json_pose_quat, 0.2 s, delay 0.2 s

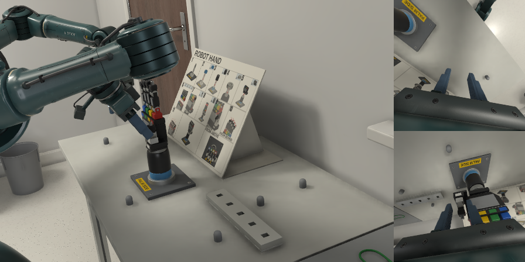R 401 -123 178, 50 -6 -87, 15 99 1, 34. L 461 151 153, 0 0 -100, -35 94 0, 40. Base. Camera -57 -1090 567, 50 79 -36, 82 -56 -10
{"right": {"position": [0.401, -0.123, 0.178], "rotation": [0.259, 0.072, 0.963, -0.014], "gripper": 0.034}, "left": {"position": [0.461, 0.151, 0.153], "rotation": [0.000, -0.178, 0.984, -0.001], "gripper": 0.040}, "base": [0.000, 0.000, 0.000]}

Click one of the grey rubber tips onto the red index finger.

{"right": {"position": [0.384, -0.166, 0.218], "rotation": [0.222, 0.093, 0.970, -0.018], "gripper": 0.040}}
